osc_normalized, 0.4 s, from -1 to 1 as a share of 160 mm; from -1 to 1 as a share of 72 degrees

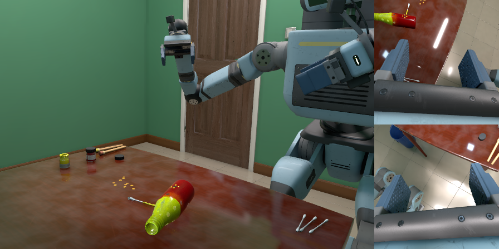R 411 -456 302, 58 52 -62, 62 -78 -8, 91. L 648 86 281, 20 -85 -49, -96 -27 9, 77. Camera 1269 302 326, -75 -62 -22, -64 77 3

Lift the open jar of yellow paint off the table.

[0.524, -0.036, -0.227, -0.024, 0.098, -0.112, -0.87, 0.125, -0.199, -0.144, -0.179, -0.026, -0.086, -0.53]
